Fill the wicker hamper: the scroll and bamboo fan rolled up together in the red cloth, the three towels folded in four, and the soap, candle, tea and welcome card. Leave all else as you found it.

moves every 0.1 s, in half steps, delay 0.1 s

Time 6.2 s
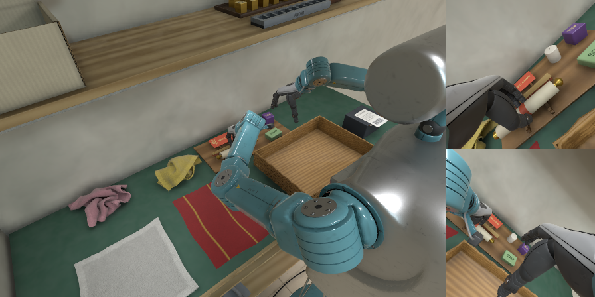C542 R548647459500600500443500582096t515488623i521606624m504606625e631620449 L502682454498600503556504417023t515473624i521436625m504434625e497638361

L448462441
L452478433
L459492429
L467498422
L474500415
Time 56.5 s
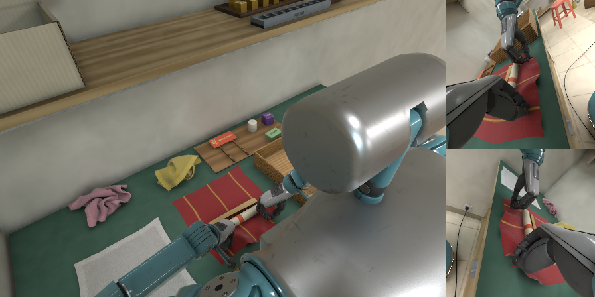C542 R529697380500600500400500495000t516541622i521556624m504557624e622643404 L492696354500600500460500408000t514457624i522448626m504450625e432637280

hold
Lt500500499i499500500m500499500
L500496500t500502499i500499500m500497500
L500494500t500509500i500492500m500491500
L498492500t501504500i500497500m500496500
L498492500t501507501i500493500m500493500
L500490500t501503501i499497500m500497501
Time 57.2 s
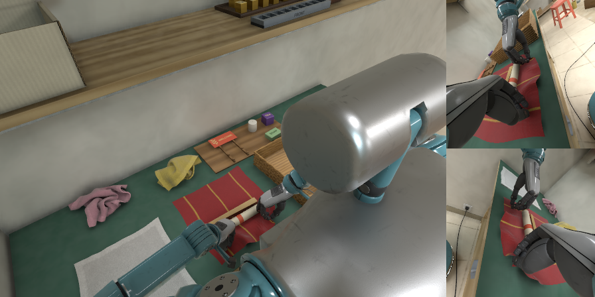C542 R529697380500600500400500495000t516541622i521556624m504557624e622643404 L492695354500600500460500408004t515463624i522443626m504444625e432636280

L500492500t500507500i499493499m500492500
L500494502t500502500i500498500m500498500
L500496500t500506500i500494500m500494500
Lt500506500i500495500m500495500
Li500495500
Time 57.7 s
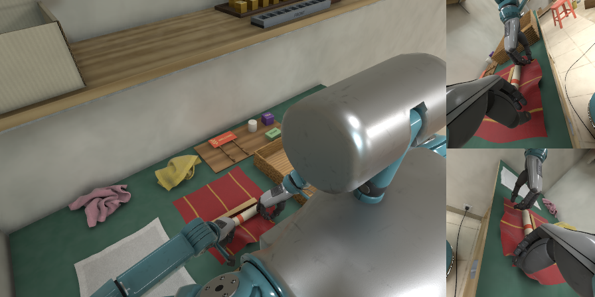C542 R529697380500600500400500495000t516541622i521556624m504557624e622643404 L492693354500600500460500408018t515470624i521436625m504436625e431636280

L500500500
hold
Lt500502500i500498500m501498500
L502500498t500507500i500493500m501493500
L504500496t500502500i500497500m500497500
L504500494t500506500i500494500m500494500
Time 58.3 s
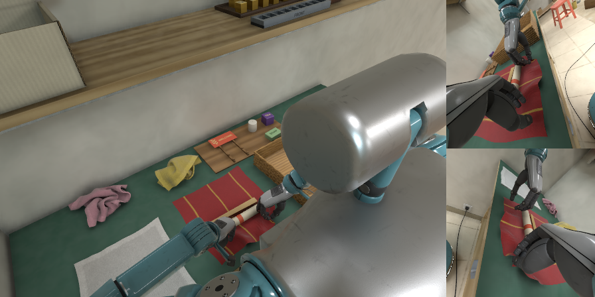C542 R529697380500600500400500495000t516541622i521556624m504557624e622643404 L492693354500600500460500408030t515476624i521431625m504431625e431636280

L504500494t500502500i500498500m500498500
L504500496t500508500i500493500m500493500
Lt500510500i500490500m500490500
hold
L500500500i500495500
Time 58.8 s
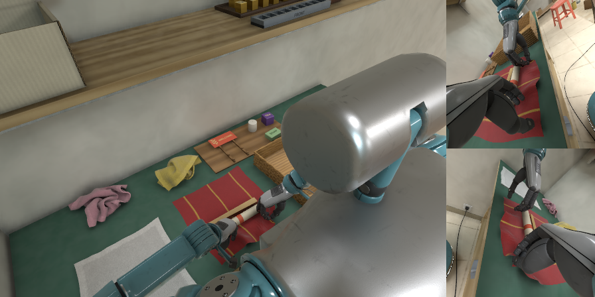C542 R529697380500600500400500495000t516541622i521556624m504557624e622643404 L493693353500600500460500408051t515486624i521420625m504420625e432636279

hold
hold
L500502500
L500506500
L500510500
L500512500
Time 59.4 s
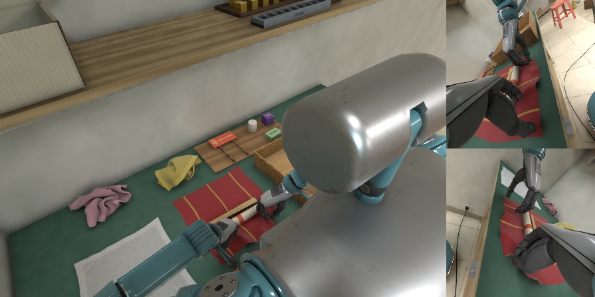C542 R529697380500600500400500495000t516541622i521556624m504557624e622643404 L493694353500600500460500408057t515489624i521417625m504416625e432637279

L500512500502500500500
L500512500
L500510498
L500508500
L500506500
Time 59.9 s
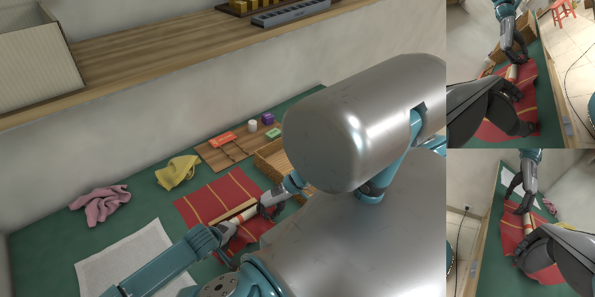C542 R529697380500600500400500495000t516541622i521556624m504557624e622643404 L493697353500600501460501408057t514489624i521417625m504416625e432638278

Lt501500500
hold
Lt502500500
Lt501499500
Lt501498501i500501500m500502500
L500506500t501495500i500502500m500501500
L500506502t501490500i500506500m500503500
Lt502485499i500508500m500504500
L502506504502500498500i500508499
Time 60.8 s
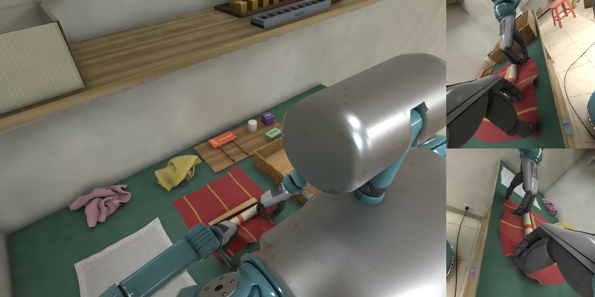C542 R529697380500600500400500495000t516541622i521556624m504557624e622643404 L493697353500600501460501408055t514489624i521419625m504418625e432638279

Lt501485498i500508499m500504499
L502506504t501485498i500507499m500505499
L502506506t502485498
Lt502487499i500504500m500504500
L500504506t501503501i500496501m500501501
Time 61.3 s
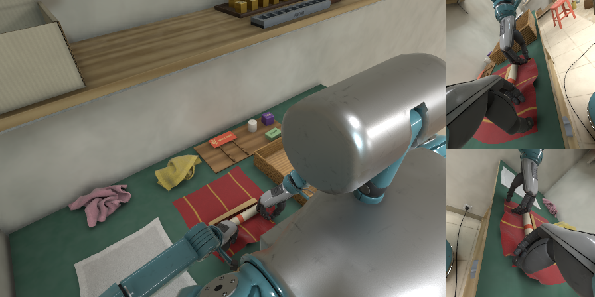C542 R529697380500600500400500495000t516541622i521556624m504557624e622643404 L493697353500600501460501408035t514479624i521430624m504425624e433638279

Lt501503501
L502504506t501502501i500497501m500501501
Lm500501500
L500506502t500497500i500502500m500502500
L500506502t501494499i500503499
L500506504t501488498i500506499m500503499
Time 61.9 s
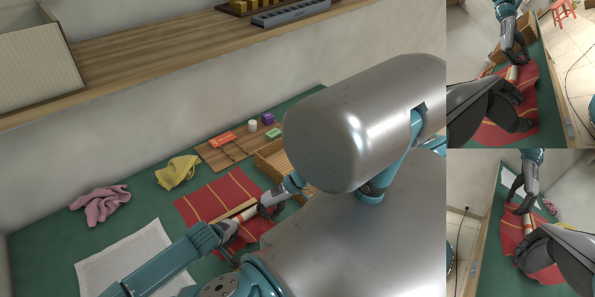C542 R529697380500600500400500495000t516541622i521556624m504557624e622643404 L494696354500600501460501408039t515482625i521427626m504427625e433638280

Lt501484497i500508498m500504499
hold
L502504506t501487497i500505499m500503499
Lt501492499i500503500m500503500
L502502504t501495499i500503500
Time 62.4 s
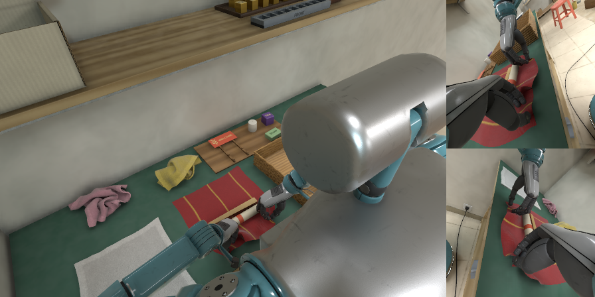C542 R529697380500600500400500495000t516541622i521556624m504557624e622643404 L494697355500600501460501408016t516466622i521437623m504433624e433639281

Lt500496500i500503500m500503500
L502502502t500496500i500503500m500503500
L502502502t500496500i500503500m500503500
Lt500498500
Lt501500500i500500501m500502500
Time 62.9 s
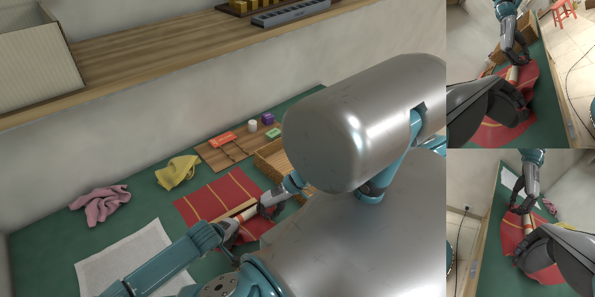C542 R529697380500600500400500495000t516541622i521556624m504557624e622643404 L494697356501600502460502408008t515462622i521441624m504437624e433639281

Lt500503501
Lt500504502i500498501m500501501
Lm500500501
Lt500503501i500497501m500499501
Lt500504501m500500501
Lt500505501
Lt500502501i500500501m500502500
Lt500499500i500501500m500501500
Lt501494499i500504499m500502499
Lt501489497i500507498m500503499
hold
Lm500503499
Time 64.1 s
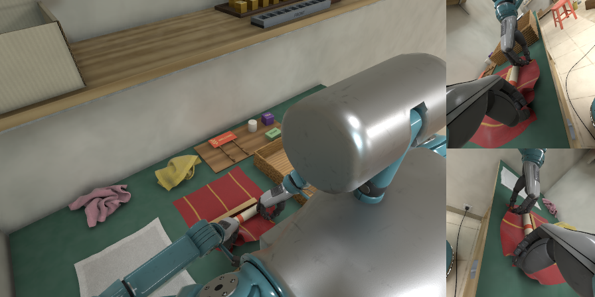C542 R529697380500600500400500495000t516541622i521556624m504557624e622643404 L494697356501600502460502408002t516459622i521443624m504441624e433639282

Lt500495498i499505498
hold
Lm500501500
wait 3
Rt501513495i499491497m500496498 Lt501489496i500510497m500503499
Rt502518492i499488495m500495497 Lt502484493i500513495m500504498
Ri499488495 Lt502483493m500504498
Rt502519492i499487495m501494498 Li499514495m500504499
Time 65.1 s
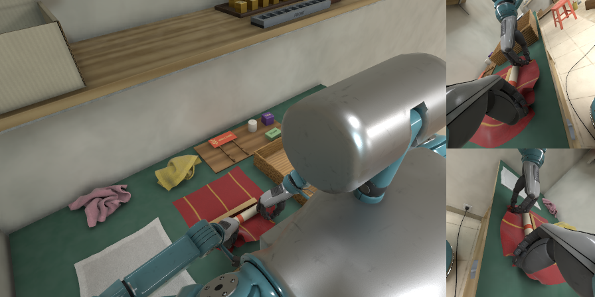C542 R529697380500600500400500495000t516542622i521555624m504556624e622643404 L495697356501600502460502408000t516457621i521444624m504445623e433639281

hold
Ri500487495 Lt502483492i499515494
Rt502519491i500486494m500493497 L498504500t502482492i499515494m500504499
Rt502520491 L498502500
R500498500t502520491 L498500498
R500492500 L498496500i499516493m501504498
R498488500 L496490500t502481491
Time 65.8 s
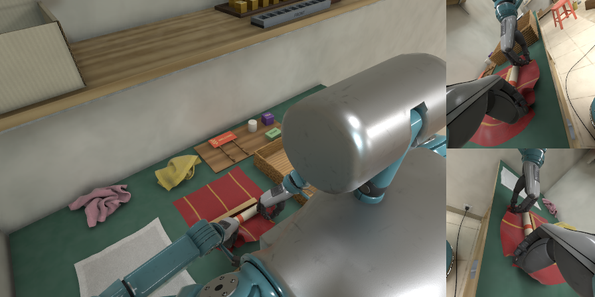C542 R529696381500600500400500495000t516542622i520555624m504556624e622642404 L494697356501600502460502408000t516456622i521444625m504448623e433639282

R498484500 L498484502
R500480502 L498480502m500504498
R500478502 L498478500
R500480502 L498478500
R498482500 L498480502
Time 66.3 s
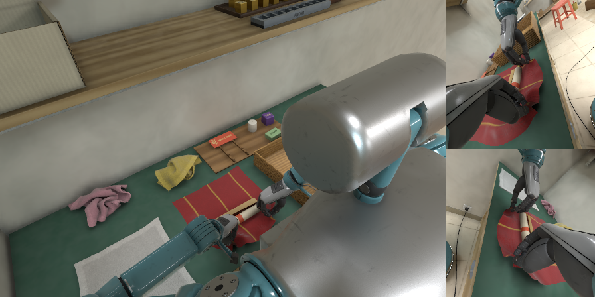C542 R529692381500600500400500495000t516542622i520555624m504556624e622641405 L494692356501600502460502408000t517456622i522444625m505448623e432637282

R500482500 L498484502
R500486500 L498488500
R500492500 L498490500
R500496500
hold
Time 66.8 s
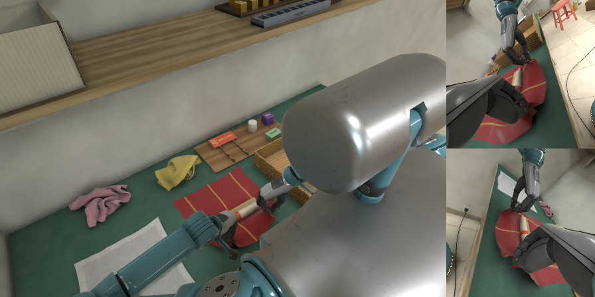C542 R528688381500600500400500495000t515542622i520555624m504556624e622640406 L493688356501600502460502408000t517456622i522444625m504448623e431635282

L500500500
hold
hold
hold
hold
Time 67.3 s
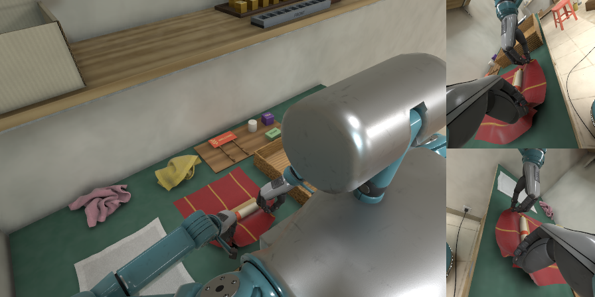C542 R528688381500600500400500495000t515542622i520555624m504556624e622640406 L493688356501600502460502408000t517456622i522444625m504448623e431635282

R498498502498498500500 L500498502498500498500
R498494504496496498500 L498496504496504498500
R496492506494494494500 L494492506494508496500
R495488508492492495500 L495490508492510495500
R493486509489488493500 L493486511488510493500
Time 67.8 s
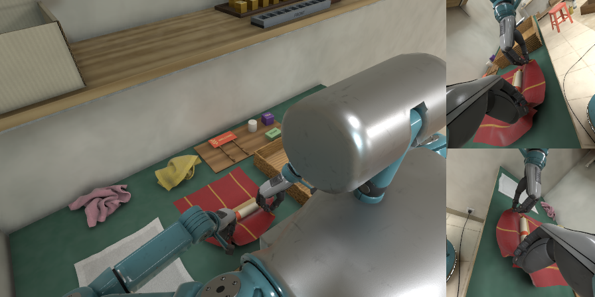C542 R528686382503600495400502491000t515542622i520555624m504556624e620638408 L492687357503600497456499410000t517456622i522444625m504448623e430632284

R493486511488486493500 L491484513485512491500
R493486512486486493500 L489486515485514489500
R491488513483488491500 L489490517487514489500e496476524
R491490513483488491500 L491492517487514489500
R491494515484486493500 L491492515487512489500
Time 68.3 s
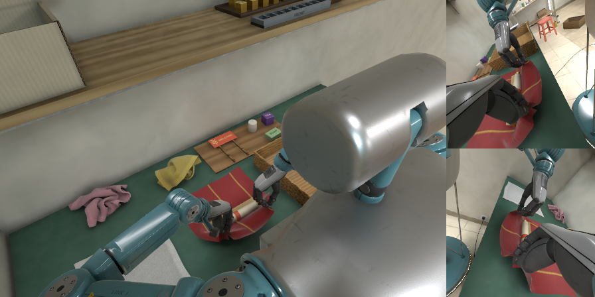C542 R526683384511598483403507478000t515542622i520555624m504556624e614634411 L490684361511598484445493417000t517456622i522444625m504448623e429627291

R491496515484486493500 L491494515487512487500
R491496515484488493500 L489496517487512487500
R489496515484488493500 L489496517487514487500
R489496517484488495500 L489496515487512487500
R489496517484488493500 L489498517487512487500
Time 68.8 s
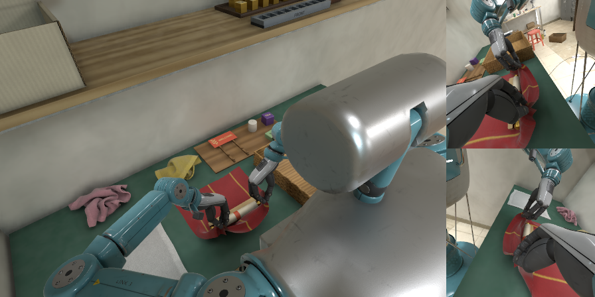C542 R524682388520593470407509465000t515544622i520555624m504555624e607634412 L488682364520593471435491425000t516456622i522444625m504448623e431627297

R489498515482488493500 L489498517487512485500
R489500515482490493500 L489500517487510485500
R489500517482492493500 L489500517487508487500
R489502517484492493500 L489502517487508487500
R489504517484492493500 L489504517485506487500
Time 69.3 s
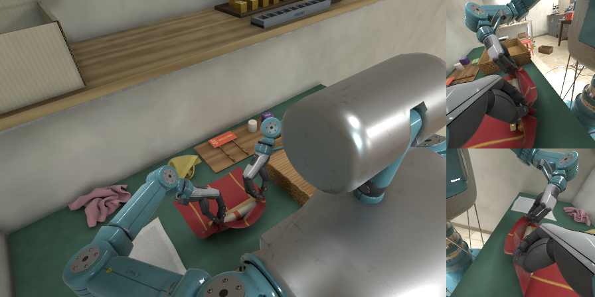C542 R521681391528586458410508456000t515544622i520555624m504555624e599635412 L485681368528587459427492432000t516456622i522444625m504448623e434629304

R489506517481494491500 L489506517485506487500
R489508517481496491500 L489508517485506485500
R489510517481496491500 L489510517485506485500
R489510515481496491500 L489510517485504487500
R491510515483496491500 L489510515485502489500
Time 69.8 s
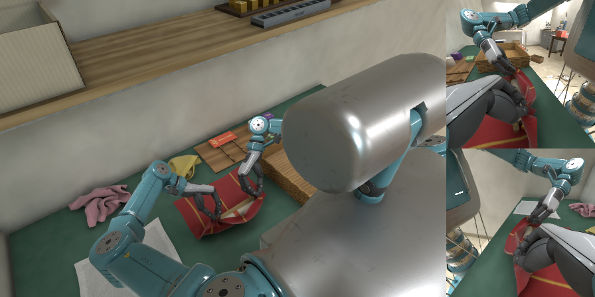C542 R519683395537575446413507451000t515544622i520555624m504555624e587637411 L483683372537576446423493437000t516456622i522444625m504448623e441632314

R493510512486496493500 L491510513487502489500
R495508508490498495500 L495508508491502493500
R496506504494500496500 L496506504494502496500
R498502502 L498502502
hold
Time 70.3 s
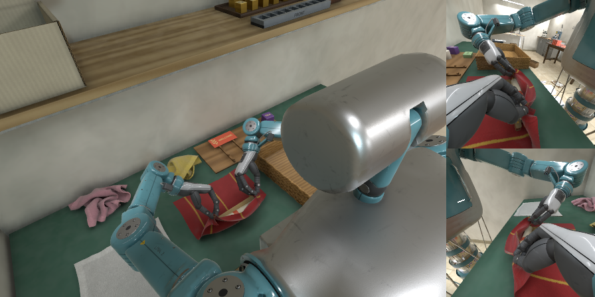C542 R517684397542567439415506448000t515544622i520555624m504555624e577637408 L481685374542567439421493439000t516456622i522444625m504448623e449634323

R500500500500500498500 L500500500500500500500
R500500500
hold
hold
R500500502498498500500 L498500502500500498500
R500502506496498500500 L494502502498500496500
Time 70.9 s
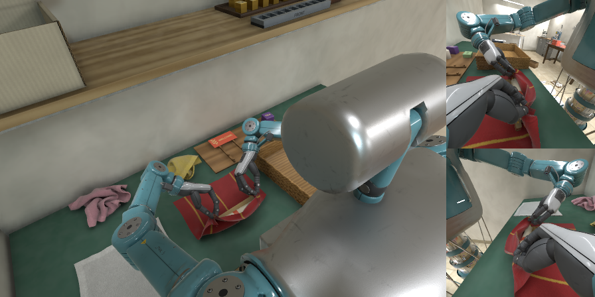C542 R517684397542567439415506448000t515544622i520555624m504555624e576637408 L481685374542567439421494439000t516456622i522444625m504448623e449634323

R499504510496498500500 L492504505498502496500
R499504512494498500500 L488506507498504494500
R499506516492496499500 L487508509498504494500
R497508516492496499500 L486506507495504492500
R497506512494496500500
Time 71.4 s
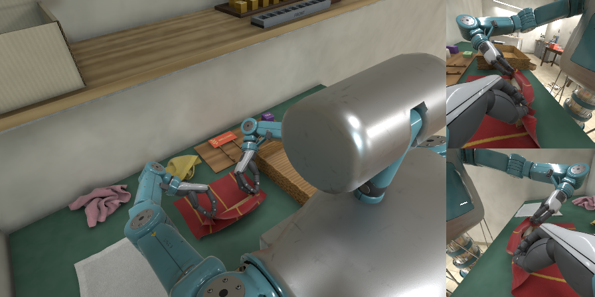C542 R517685400544563436416503446000t515544622i520554624m504555624e565635404 L478686375544564436420496441000t516456622i522444625m504448623e460633333

R498504506496498500500 Le536492526
R500502502 L498500500
hold
hold
hold
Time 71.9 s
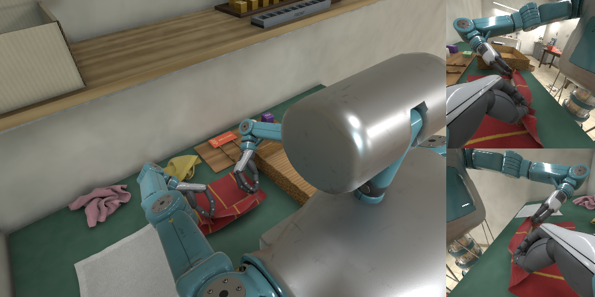C542 R517686401545561435417502445000t515544622i520554624m504555624e558633400 L478686375544562436419497441000t516456622i522444625m504448623e465631337

hold
hold
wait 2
R500498500e511504507 Le483506491
Re525512516 Le465512478
Re536520524 L500500500e452516471
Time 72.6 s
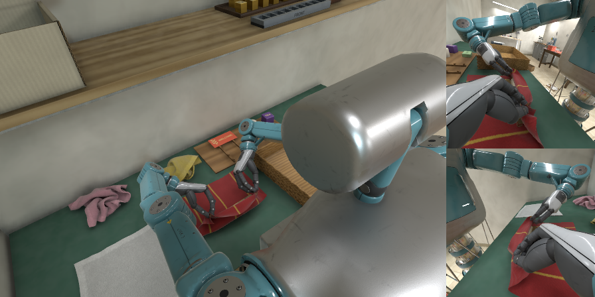C542 R517686401545561435417502445000t515544622i520554624m504555624e560634402 L478686375544562435419497442000t516456622i522444625m504448623e461632334

Re538526526 L500498500e452520473
R500498500e538530528 Le452524475
Re538532530 Le454526477
Re536534530 L500498500e455528479
Re532536528 Le457532481
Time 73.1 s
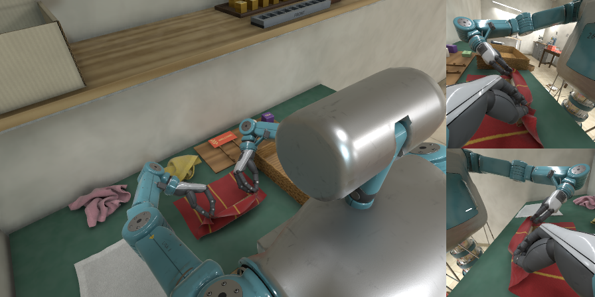C542 R517686401545561435417502445000t515544622i520554624m504555624e570642409 L478686375544562435419497442000t516456622i522444625m504448623e449639328

Re528538526 Le461532483
Re524536525 Le463532486
Re522534525 Le467530490
Re518534523 Le469530492
Re515534521 Le472530494
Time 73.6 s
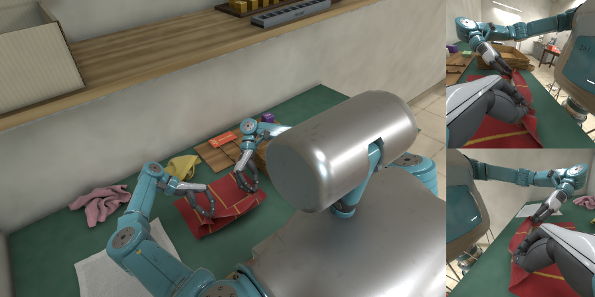C542 R517686401545562435417502445000t515544622i520554624m504555624e577651416 L478686375544562435419497442000t516456622i522444625m504448623e440647325

R500500500e513532519 Le476528496
Re509526517 L500500500e480524495
R500500500e507520514 L500502500500500498500e484520497
R500502500e505516510 Le488516499
Re502512506
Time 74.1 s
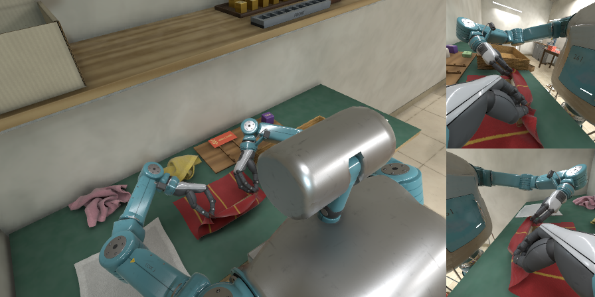C542 R517686401545561435417502445000t515544622i520554624m504555624e579658420 L478686375544562435419497441000t516456622i522444625m504448623e435653324

R500502500498500500500
hold
hold
hold
R498502502 L498504502498500498500
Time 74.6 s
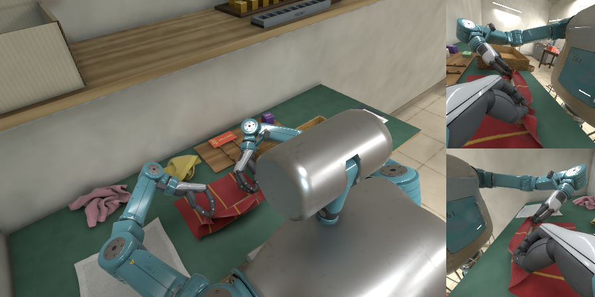C542 R517686401545561435417502445000t515544622i520554624m504555624e579658420 L478686375545562435419497441000t516456622i522444625m504448623e434653324

R498504504498500498500 L496504504498500496500
R497506508494498496500 L494506506496502494500
R495508510492498497500 L495508508493502492500
R493510512490498497500 L491512509491502491500
R493512514490498495500 L491514511489502491500
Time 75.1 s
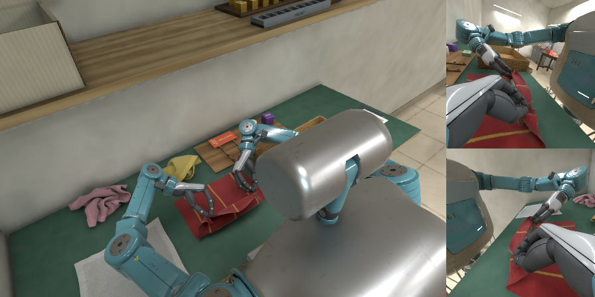C542 R516687403546557432417501444000t515544622i520554624m504555624e576659420 L477687377547557433418499442000t516456622i522444625m504448623e437654326

R491512515489498493500 L491514511487502491500
R491514513489500493500 L491514511488500493500
R493514511489500493500 L491514509490500495500
R497510510492500495500 L492512507492500495500
R496508506496500496500 L496508504
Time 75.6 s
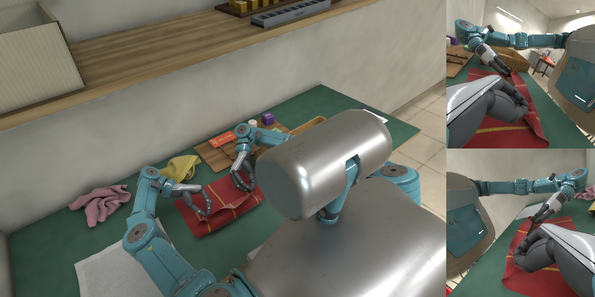C542 R514690406550547427418500443000t515544622i520554624m504555624e566659416 L474690379551546427418500443000t516456622i522444625m504447623e444656334

R498506504498500496500 L498506502498502498500
hold
L498500500498500500500
hold
L500500500
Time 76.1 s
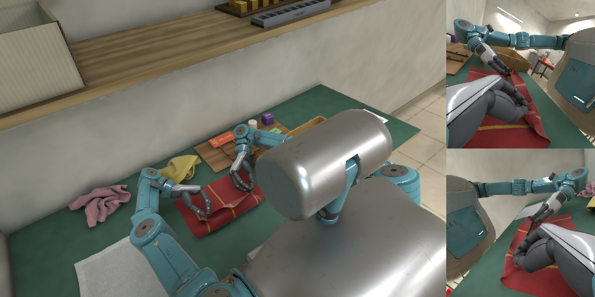C542 R514691407551544426418501443000t515543622i520554624m504555624e562658415 L474691380551544426418500443000t516456622i522444625m504447623e448656338

hold
R500500500498500500500
hold
hold
hold
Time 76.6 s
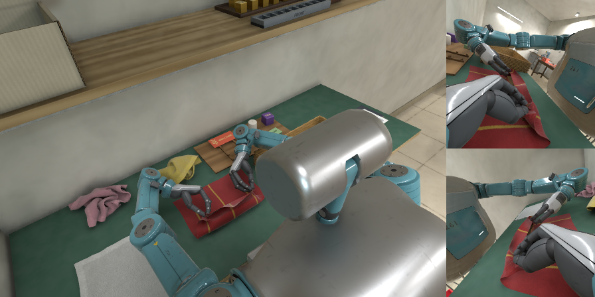C542 R514691407551544426418500443000t515543622i520554624m504555624e561658414 L474691380551544426418500443000t516456622i522444625m504447624e448656338

hold
Lt502482492
Rt503512495i500491497m500498499 Lt501488495i498511496m500501499
Rt501497500i501503500m500506501 Lt500504500i499499499m500492501
Rt500484502i501513501m500513501 Lt499517502i499489500m500485501
Rt501481502i501515501m500514501 Lt500520503i500486501m500484502
Rt500483502i500512501 Lt500518502
Rt500492501 Lt500508501m500496501
Rt500498500i500501500m500501500 Li500499500
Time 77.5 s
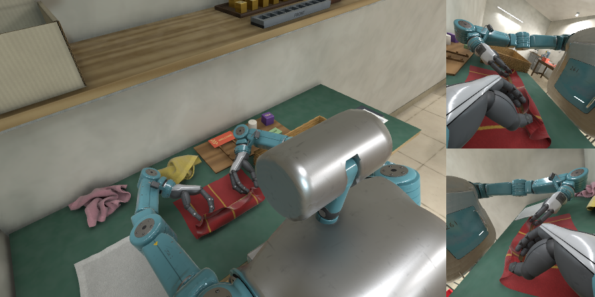C542 R514691407551544426418500443030t515524624i521570625m504570625e561658414 L474691380551544426418499443030t515476624i521430626m504430625e448656338

hold
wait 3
R498500504502500502500t500499500i500501500m500501500 L496498502504500502500t500501500i500499500m500499500
R497498508506500504500t500496500i500503500m500503500 L494498506506500504500i500498500m500498500
R495494512511500507500i500504500m500504500 L491494511510500505500t500503500i500496500m500496500
R493490516515500509500 L489492513513500509500t500502500i500498500m500499500
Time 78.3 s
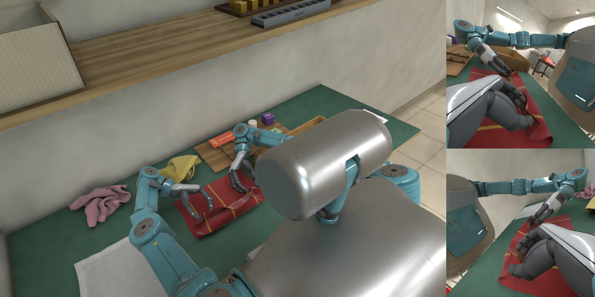C542 R513691408550547427418501443034t515523624i521571625m504571625e561657414 L473691380550547427418500443032t515477625i521429626m504429626e448655338

R491488519519500513500t500495500i500504500m500504500 L487488515517500513500t500506500i500495500m500495500
R491488519521500515500t500497500 L485488515521500515500t500502500i500499500m500499500
R491486519521500515500t500495500i500504500m500504500 L485486513523500515500t500505500i500495500m500495500
R491486517521500515500t500497500i500502500 L487486511521500515500t500501500i500499500m500499500
R493486512521500515500t500496500i500503500m500503500 L487486509521500513500t500505500i500495500m500495500
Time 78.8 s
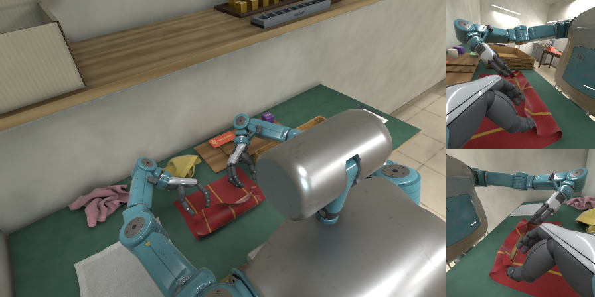C542 R510688414542566438418500443046t515517624i521577625m504577625e565653418 L468688385542566438418499443043t515482625i521424626m504424626e442650335

R495486512521500515500 L489486509521500513500t500501500i500499500m500499500
R493484512521500515500t500497500i500503500m500503500 L491486509523500515500t500504500i500496500m500496500e470480478
R493486511521500515500e527484514 L491486509523500515500t500501500i500499500m500499500
R495486510521500515500t500498500i500502500 L490486507521500515500t500504500i500497500m500497500
R497486508521500515500t500498500i500502500m500502500 L490486505521500515500t500502500i500499500
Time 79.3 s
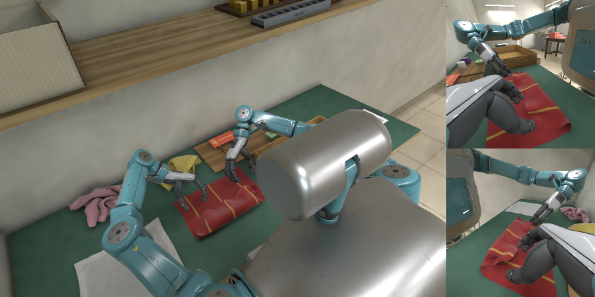C542 R508685417532582453418500443052t515513624i521580625m504581625e572649422 L465685388532582453418500443050t515486625i521420626m504420626e436646329

R496486506521500515500 L492484505521500515500t500503500i500497500m500498500
R496486504521500515500 L492484503521500513500i500498500
R498486504519500513500 L494488502519500511500
R500488502515500511500 L496490500517500511500
R500492502511500507500 L498492500512500507500
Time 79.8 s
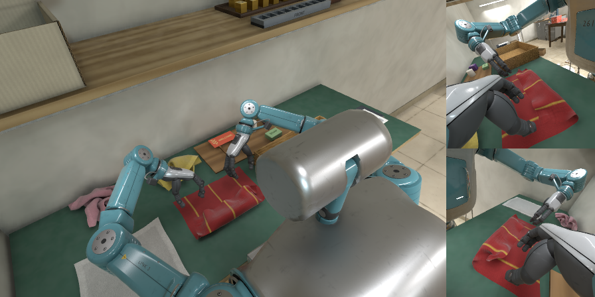C542 R507681419522593469418500443055t515512624i521582625m504582625e579648424 L463682389522592468418500443055t515488625i521418626m504419626e431643323

R500496500508500503500 L498494500508500505500
R500498500504500502500
R500500500 L500500500
hold
hold
R496500504502498504500 L496500504502500502500m500499500
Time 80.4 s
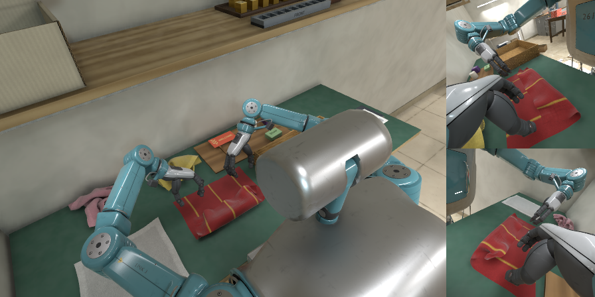C542 R507681419520594472418500443055t515512624i521582625m504582625e581648424 L463681389519594472418500443055t515488625i521418626m504418626e430643321

R493502511506496506500t500499500i500501500 L495502510506504504500t500501500i500499500
R487502517511494509500 L491502517512508507500
R481504521515490513500t500498500i500502500m501501500 L487504523517510509500m500499500
R478508526519488515500 L484508527521510511500
R478512530519488515500m500502500 L482512531523512511500t500501500i500499500m500498500
